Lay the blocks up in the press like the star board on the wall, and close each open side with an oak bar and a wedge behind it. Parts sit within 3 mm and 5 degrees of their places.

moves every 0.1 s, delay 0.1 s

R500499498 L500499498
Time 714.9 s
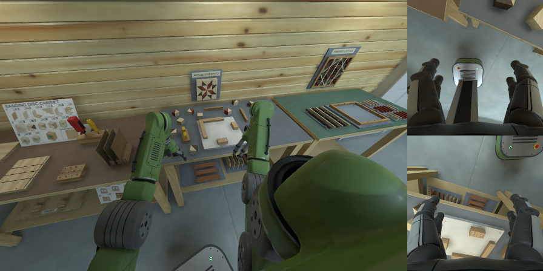C545 R560644366500600500414500450126t518426647i518574647m482574647r482426647e545609296 L460644346500600500586500550126t518574647i518426647m482426647r482574647e456596270

B502499499
B507495496
B515490493
B522485489
B529481486
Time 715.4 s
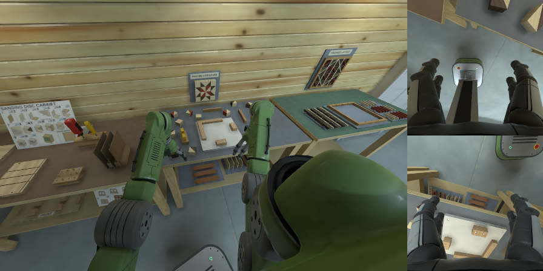C544 R560643367500600500414500450126t518426647i518574647m482574647r482426647e545609297 L460643347500600500586500550126t518574647i518426647m482426647r482574647e456596271

L500502503 B535477482
B541473479
B546469477
B550466475
B553463473
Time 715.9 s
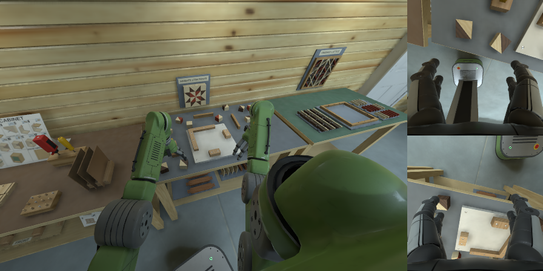C544 R560644367500600500414500450126t518426647i518574647m482574647r482426647e544609294 L460644347500600500586500550126t518574647i518426647m482426647r482574647e455596268

R500500500 B555462472
B557462471
B557461471
B557461471
B555463472
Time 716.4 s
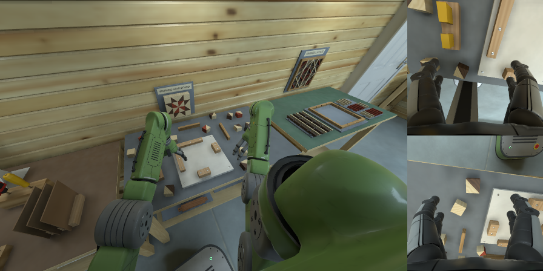C545 R560644366500600500414500450126t518426647i518574647m482574647r482426647e544609292 L460644346500600500586500550126t518574647i518426647m482426647r482574647e455596266

B552465473
B549467475
B545469477
B540473480
B534477483
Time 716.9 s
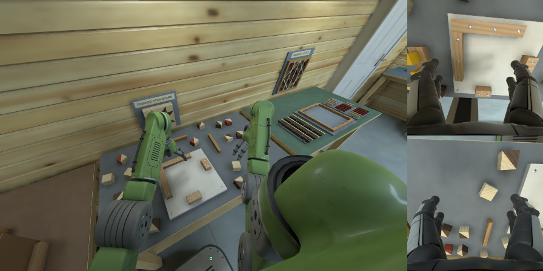C545 R560644366500600500414500450126t518426647i518574647m482574647r482426647e544609292 L460644346500600500586500550126t518574647i518426647m482426647r482574647e455596266

B528481486
B521486489
B514491493
hold
hold
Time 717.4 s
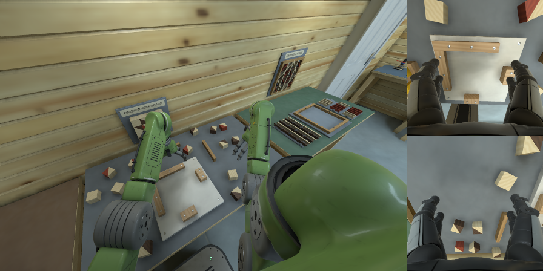C545 R560644365500600500414500450126t518426647i518574647m482574647r482426647e544608293 L460644345500600499586500550126t518574647i518426647m482426647r482574647e455596268

hold
hold
hold
hold
R495502508501502501500t500504500i500496500m500496500r500504500 L492502498500497500500t500495500i500505500m500505500r500495500
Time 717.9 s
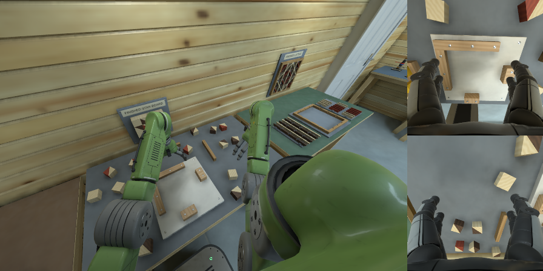C545 R560644367500600500414500450126t518426647i518574647m482574647r482426647e545609296 L460644347500600500586500550126t518574647i518426647m482426647r482574647e456596271

R490503514502505501500t500510500i500490500m500490500r500510500 L482504493500493500500t500490500i500510500m500510500r500490500
R484505523504508501500t500512500i500488500m500488500r500512500e498510518 L472507490500489500500t500488500i500512500m500512500r500488500e494503497
R479507531505510502500t500510500i500489500m500489500r500511500e498505511 L464509488500487500500t500490500i500511500m500511500r500489500e485510492
R476509538507511503500t500507500i500489500m500489500r500511500e498498510 L458511487500485500500t500493500i500511500m500511500r500489500e483513491
R475511542507512503500t500506500i500489500m500489500r500511500 L455511487500483500500t500495500i500511500m500511500r500489500
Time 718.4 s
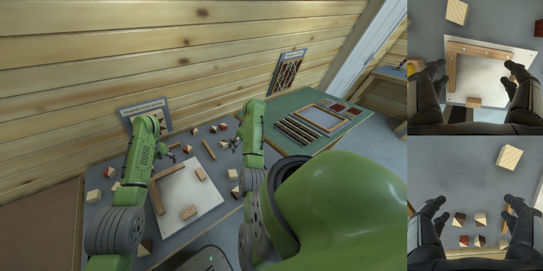C545 R553646378498600505408500461105t518439647i518560647m482560647r482440647e544610302 L447646343500600500577500564105t518560647i518440647m482440647r482560647e451598268

R474511543507513502500t500505500i500489500m500489500r500511500 L454512486500482500500t500495500i500511500m500511500r500489500
R474512543508513502500t500506500i500489500m500489500r500511500 L454512486500482500500t500494500i500511500m500511500r500489500
R473511543508513502500t500507500i500489500m500489500r500511500 L454512486500482501500t500493500i500511500m500511500r500489500
R473511543508513501500t500508500i500489500m500489500r500511500 L454512486500482501500t500492500i500511500m500511500r500489500
R473510542509513501500t500509500i500489500m500489500r500511500 L454512486500483500500t500491500i500511500m500511500r500489500
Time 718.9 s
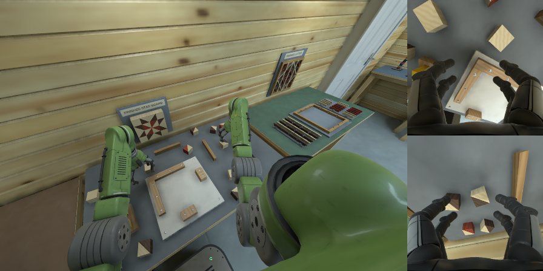C545 R539653402497599517402500483079t518449647i518544647m482544647r482456647e540613315 L423653336500600500551500586079t518551647i518456647m482456647r482544647e442604262

R474510542509513501500t500509500i500495500m500495500r500505500 L455512486500483500500t500491500i500505500m500505500r500495500
R474509542509513500500t500509500i500496500m500496500r500504500 L457511487500484501500t500491500i500504500m500504500r500496500
R474507542508512500500t500508500 L461510488500485501500t500491500
R475506540508512500500t500505500 L469507490500488500500t500496500
R477506537508511500500t500501499i500498499m500498499r500502499 L477504492500491500500t500499500i500502500m500502500r500498500
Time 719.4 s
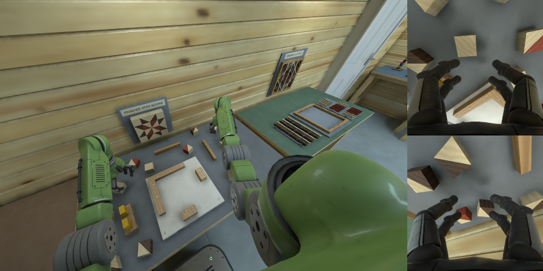C545 R526658425502596529400500506058t518462647i518536647m482536647r482464647e533610329 L401659330500600500524500597058t518538647i518464647m482464647r482536647e433609260

R481509529507509499500t500504499i500492499m500492499r500508499 L486503495500494501500t500496499i500508499m500508499r500492499
R486509521505506499500t500502500i500499500m500499500r500501500 L493502496t500498500i500501500m500501500r500499500
R492506512503504500500i500501500m500501500r500499500 L497500497i500499500m500499500r500501500
R496502505 L499499498500500500500
R499501500502501500500
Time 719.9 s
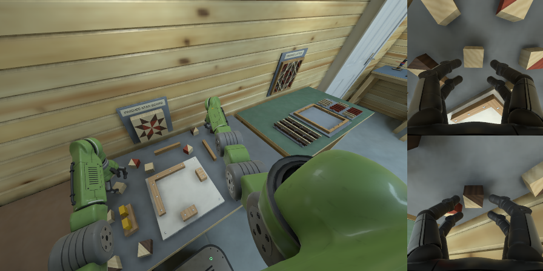C545 R518663438507593535402500518052t518465647i518533647m482533647r482467647e527602338 L396661328500600500517500599053t518535647i518466647m482466647r482534647e430609259

hold
hold
hold
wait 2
R500497496 L500499497
hold
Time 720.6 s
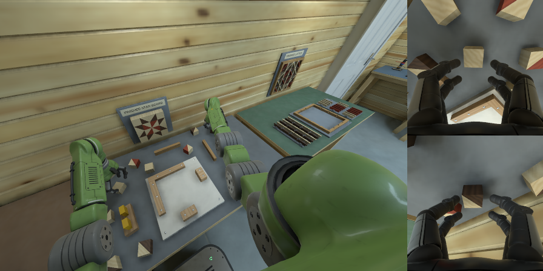C545 R518663438507593537402500519054t518465647i518535646m482535646r482465646e526602338 L396661328500600500517500599054t518535647i518465647m482465647r482535647e430609259

hold
hold
hold
L501507498
L502514496
L502519496
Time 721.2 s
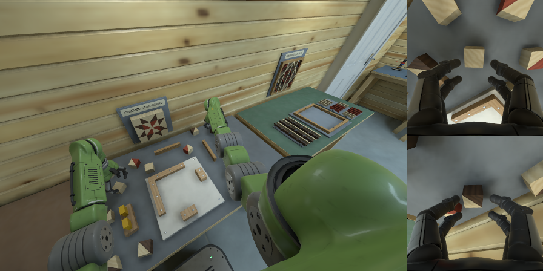C545 R518663438507593537402500519054t518465647i518535646m482535646r482465646e526603338 L396662328500600500517500599054t518535647i518465647m482465647r482535647e430610259

L501518497t500497500i500503500m500503500r500497500
L501515498t500491500i500509500m500509500r500491500
L500511498t500488500i500512500m500512500r500488500
L500506498t500494500i500505500m500505500r500495500
L500502498t500496498i500506498m500505498r500495498
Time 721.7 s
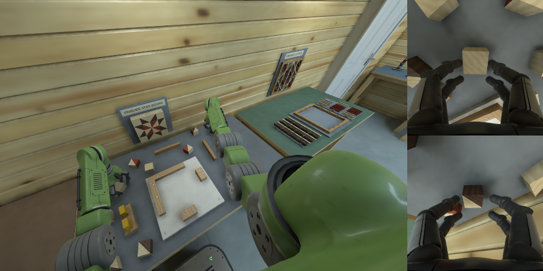C545 R518663438507593537402500519054t518465647i518535646m482535646r482465646e526603338 L396670327500600500517500599042t518529647i518471647m482472647r482528647e431615258

Lt500493497i500512496m500508497r500493497
L501500498t500490497i500515496m500511497r500489497
L508497499500497500500i500513497m500508498r500492498
L517492500500494500500t500489498i500514497m500506499r500494499
L528485501501490500500
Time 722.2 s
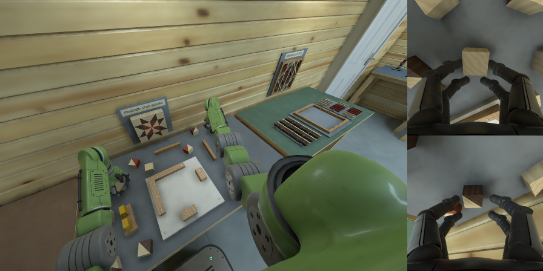C545 R518663438507593537402500519054t518465647i518535646m482535646r482465646e526603338 L398671327500600500516500599040t518528646i518472646m482483644r482517644e432615257

L537478502500487500500i500515496
L543473503500485500500
L547471503500484500500
L548475503500483499500
L548481503500483499500
